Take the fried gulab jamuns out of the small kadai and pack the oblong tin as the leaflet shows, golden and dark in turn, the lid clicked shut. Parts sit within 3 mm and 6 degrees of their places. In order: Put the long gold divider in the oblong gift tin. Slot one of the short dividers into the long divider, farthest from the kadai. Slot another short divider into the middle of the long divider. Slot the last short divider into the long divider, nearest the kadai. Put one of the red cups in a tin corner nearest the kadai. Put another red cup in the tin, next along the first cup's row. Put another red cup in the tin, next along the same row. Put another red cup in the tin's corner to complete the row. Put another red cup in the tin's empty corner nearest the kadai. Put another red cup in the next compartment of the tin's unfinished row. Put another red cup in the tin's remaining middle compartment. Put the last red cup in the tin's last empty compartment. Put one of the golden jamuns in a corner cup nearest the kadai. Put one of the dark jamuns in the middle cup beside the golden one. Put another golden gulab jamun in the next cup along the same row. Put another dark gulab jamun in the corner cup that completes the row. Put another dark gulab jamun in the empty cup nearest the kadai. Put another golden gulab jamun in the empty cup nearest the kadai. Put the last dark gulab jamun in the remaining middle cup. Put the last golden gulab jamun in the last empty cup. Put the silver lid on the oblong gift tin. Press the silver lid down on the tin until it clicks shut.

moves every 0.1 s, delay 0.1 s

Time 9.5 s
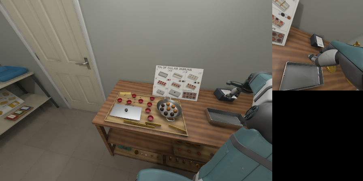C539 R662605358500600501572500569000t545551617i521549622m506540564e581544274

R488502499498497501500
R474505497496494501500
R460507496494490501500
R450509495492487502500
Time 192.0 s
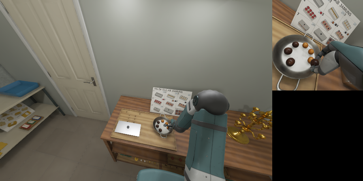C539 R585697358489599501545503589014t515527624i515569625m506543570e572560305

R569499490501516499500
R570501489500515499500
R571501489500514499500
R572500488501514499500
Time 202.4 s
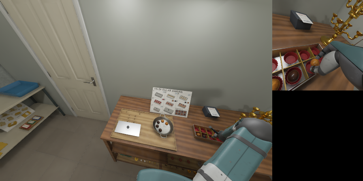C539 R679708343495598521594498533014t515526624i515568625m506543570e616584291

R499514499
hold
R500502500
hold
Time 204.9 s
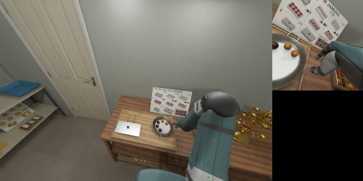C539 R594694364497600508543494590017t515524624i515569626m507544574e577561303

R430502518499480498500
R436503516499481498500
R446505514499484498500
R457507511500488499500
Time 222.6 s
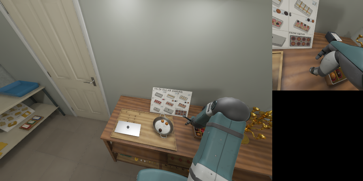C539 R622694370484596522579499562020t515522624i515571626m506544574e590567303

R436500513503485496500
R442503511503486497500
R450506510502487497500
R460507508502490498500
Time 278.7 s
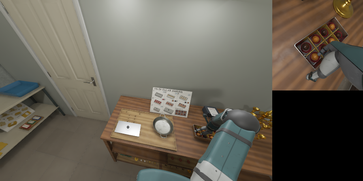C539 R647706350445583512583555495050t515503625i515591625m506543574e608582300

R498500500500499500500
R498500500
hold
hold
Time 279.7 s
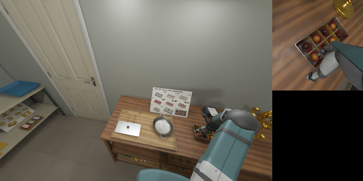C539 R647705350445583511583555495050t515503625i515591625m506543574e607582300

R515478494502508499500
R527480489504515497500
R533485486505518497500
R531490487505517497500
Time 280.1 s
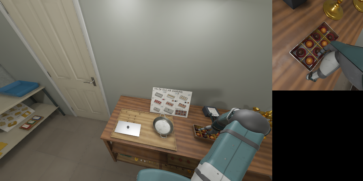C539 R654697348450584522583554485050t515503625i515591625m506543574e607577296

R520494492503510498500
hold
hold
R500500500500500500500
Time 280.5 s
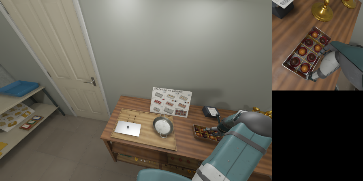C539 R661695345455584531582552477050t515503625i515591625m506543574e609576292

R501500499500499500500
R506502498499493499500
R512504496498485498500
R518505494497478497500
R522505492496473497500
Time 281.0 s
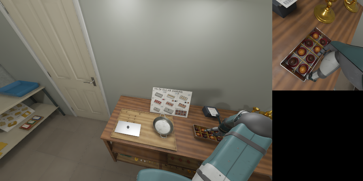C539 R664695344453585525585551485050t515503625i515591625m506543574e611577292

R525505491495469497500
R526505491495466496500
R527505491495465496500
R526505490495465496500
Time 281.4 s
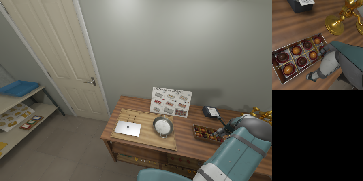C539 R674698340453588497586547520050t515503625i515591625m506543574e616585291

R524507490495465496500
R523508490495465496500
R521510491495468497500
R519510492496473497500
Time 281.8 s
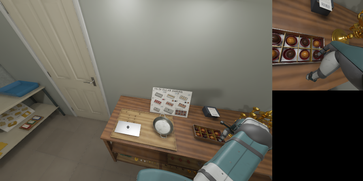C539 R685700335467589469569546557050t515503625i515591625m506543574e621595291

R515509494497478498500
R511507495498484498500
R506504497499491499500
hold
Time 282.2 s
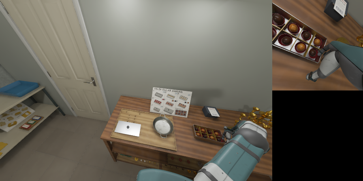C539 R692704331482588456548547574050t515503625i515591625m506543574e624603291

hold
hold
R499503500
R498507499
R498508499
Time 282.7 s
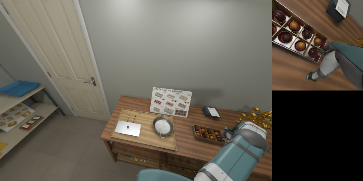C539 R693705331484588455547547575050t515503625i515591625m506543574e624604291

R499507500
hold
R499502500
R499501500
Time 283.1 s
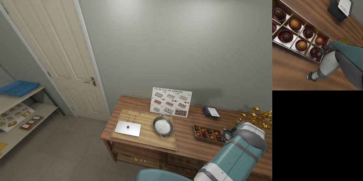C539 R692708331483588455547547575050t515503625i515591625m506543574e624605291

R498501500
hold
hold
hold
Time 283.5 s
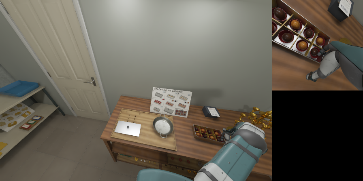C539 R692708331483588455547547575050t515503625i515591625m506543574e624605291

hold
hold
hold
R499500500
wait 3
R500498500
R501495500
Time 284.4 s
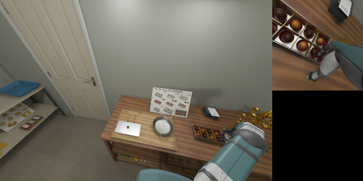C539 R691708331483588455547547575050t515503625i515591625m506543574e624604291

R500486500
R498478502499499501500
R486477510496497506500
R475485517494495510500
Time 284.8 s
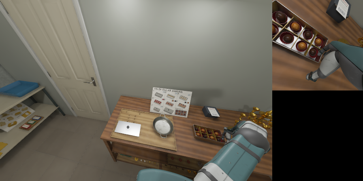C539 R691703331483588455546548575050t515503625i515591625m506543574e623601291

R475501518493495510500
R481514513495496508500
R490513506497498504500
R497505502
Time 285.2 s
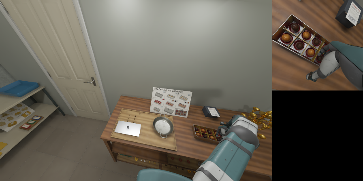C539 R682702337476581446534559573050t515503625i515591625m506543574e622607296

hold
hold
hold
hold
R500503500
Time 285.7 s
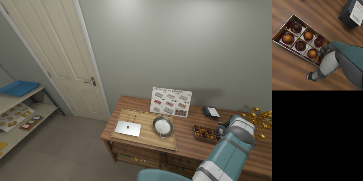C539 R681703338475580445533560573050t515503625i515591625m506543574e621608296

R499506500
R499508500
R500507500
R500504499
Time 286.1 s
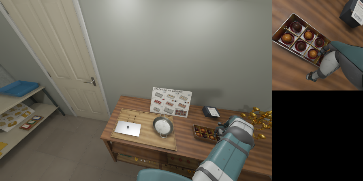C539 R681705338475580445533560573050t515503625i515591625m506543574e621610296

R499502499
R498501499
hold
R499500500
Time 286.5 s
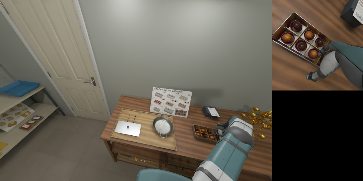C539 R680706337475580445533560573050t515503625i515591625m506543574e622610296

hold
hold
R499500500
hold
hold
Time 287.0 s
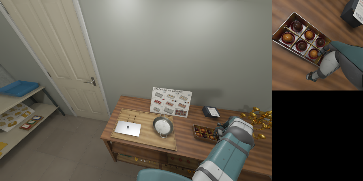C539 R680706337475580445533560573050t515503625i515591625m506543574e621609297

hold
R500498500
R501495500
R500487500
R497479501499499501500
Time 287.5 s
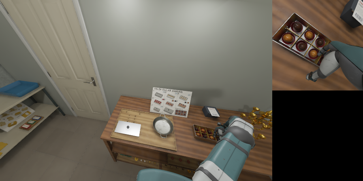C539 R680705337475580445533560573050t515503625i515591625m506543574e621609296

R483479505498497503500
R470488508496496505500
R470503508496496505500
R479514506497497504500
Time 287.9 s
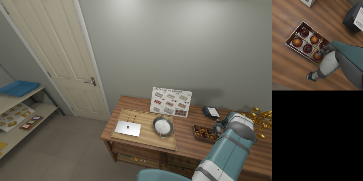C539 R672698340474577442527564572050t515503625i515591625m506543574e619601298

R489513503
hold
hold
hold
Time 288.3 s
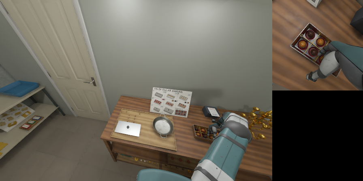C539 R668702341474575440524566571050t515503625i515591625m506543574e617603300

hold
hold
R500503500
R500507500
R500508500
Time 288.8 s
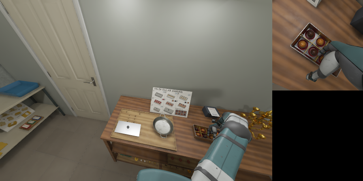C539 R668703341474575440524566571050t515503625i515591625m506543574e617603300

R500507500500499500500
R499504499
hold
R499500500
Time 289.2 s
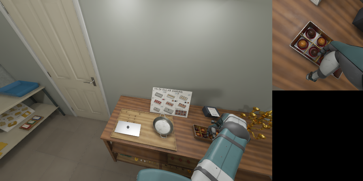C539 R667706340474575439524566571050t515503625i515591625m506543574e617605300

R498501500
hold
hold
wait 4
R501498500
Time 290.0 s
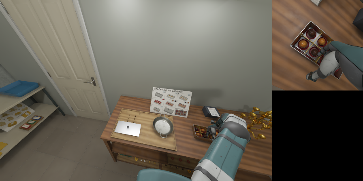C539 R667706340474575439524566571050t515503625i515591625m506543574e617605301

R501496500
R501489500500501500500
R499482501500502500500
R494482505500509499500
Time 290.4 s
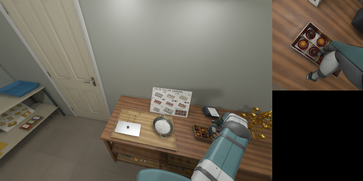C539 R667703340473575440524566571050t515503625i515591625m506543574e617603300

R489488510500517497500
R484494513501524496500
R481498515502528496500
R479499515502530496500
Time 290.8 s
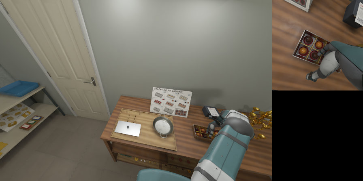C539 R661698345462577449545564562050t515503625i515591625m506543574e614596301

R479500516503531496500
R479502516504531496500
R478505515504530497500
R480508513504527498500
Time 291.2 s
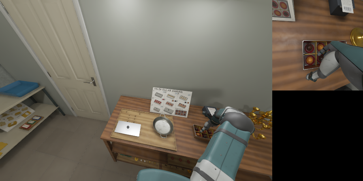C539 R652699353448582474572558538050t515503625i515591625m506543574e610588302

R483510512504523498500
R486510510503518499500
R490507507502514499500
R495504503501508500500
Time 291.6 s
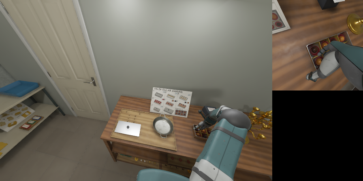C539 R645703358445583494582555517050t515503625i515591625m506543574e606585304

R498501501
hold
hold
R500503500
R501507501
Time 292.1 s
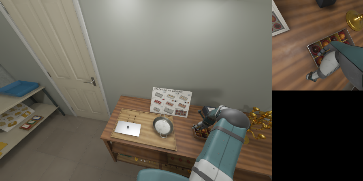C539 R644704359445583497582555513050t515503625i515591625m506543574e605585304

R501508501
R500507500
R500504500
R500502501
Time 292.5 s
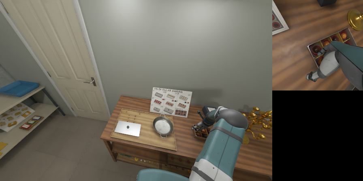C539 R644707359445583497582555513050t515503625i515591625m506543574e606587305

hold
hold
R501500500
hold
